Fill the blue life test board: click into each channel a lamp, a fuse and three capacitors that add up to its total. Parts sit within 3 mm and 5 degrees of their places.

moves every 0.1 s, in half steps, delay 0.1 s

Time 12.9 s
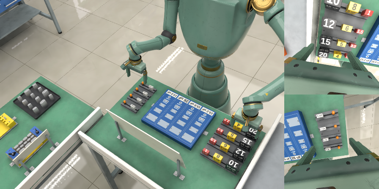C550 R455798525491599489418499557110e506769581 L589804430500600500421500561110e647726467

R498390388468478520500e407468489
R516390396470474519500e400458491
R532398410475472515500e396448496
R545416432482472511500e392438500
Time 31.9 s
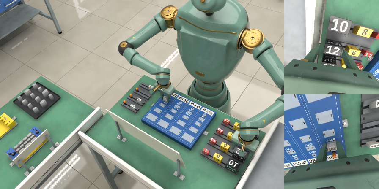C550 R495826506502600501422500563029e445764556 L584822411501600501421500561073e641764454

R500512500 L500512500
R498514501e503518505 L500510500
R498516501 L500510500
R498518501 L500510500
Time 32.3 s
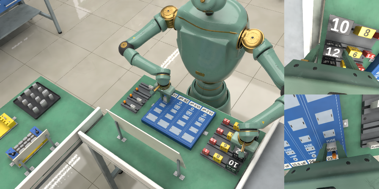C550 R495827506501600501422500562029e445765557 L584824411501600501421500561073e641765454

R500518500 L500510500
hold
hold
hold
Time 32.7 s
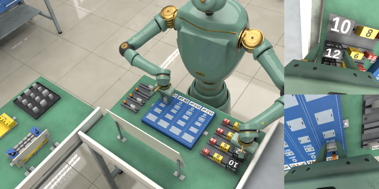C550 R495828506501600501422500562029e446767557 L584826411501600501421500561073e640766454

R498508501 L499500498500500500460
R498502501500500500511 L499500498500500500460
L500500500500500500460
R500496500 L500496500500500500490
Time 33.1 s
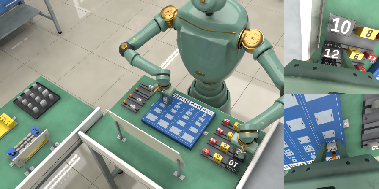C550 R495828506501600502422500562040e446767557 L584826411501600501421500561056e640766454

R501478502 L501480502500500500490
R497460504 L499458503500500500490
R481446512 L490426507
R463446524 L480404513
